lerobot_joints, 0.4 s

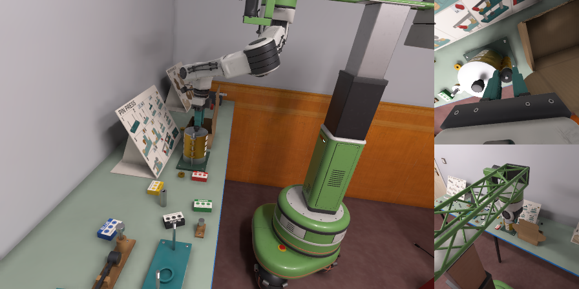R joints -85 83 116 124 -69 -73 148, 600 131 164, 0 0 -100, -19 -98 0, 26. Torso joints 537. Base. Camera 468 1191 586, 3 -90 -44, -99 -9 10
{"j1.pos": -85.4, "j2.pos": 83.4, "j3.pos": 115.9, "j4.pos": 123.6, "j5.pos": -69.3, "j6.pos": -72.8, "j7.pos": 148.1, "grip.pos": 27, "t1.pos": 536.9, "forward.pos": 0.0, "left.pos": 0.0, "turn_left.pos": 0.0}

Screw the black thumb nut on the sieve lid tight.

{"j1.pos": -85.8, "j2.pos": 82.8, "j3.pos": 115.4, "j4.pos": 123.7, "j5.pos": -69.2, "j6.pos": -73.6, "j7.pos": 155.2, "grip.pos": 43, "t1.pos": 536.7, "forward.pos": -0.1, "left.pos": 0.0, "turn_left.pos": 0.0}
